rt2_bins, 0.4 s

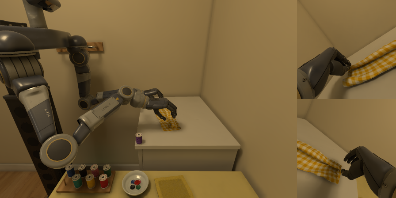R 595 -63 172, 48 7 -88, 87 12 48, 28, tips 15 25 124, 21 68 125, 4 69 125, -13 69 122, -28 71 109. L 583 197 137, 70 10 -70, -70 -9 -71, 0, tips 14 -43 124, 23 -51 126, 2 -46 126, -13 -47 122, -28 -49 109. Camera 518 -667 516, -3 92 -39, 100 2 -2

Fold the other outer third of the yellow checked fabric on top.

0 129 131 129 127 135 128 177 128 127 128 128 130 128 128 129 128 128 130 128 128 130 128 128 128 128 128 128 128 255 128 128 128 128 128 128 128 128 128 128 128 128 128 128 128
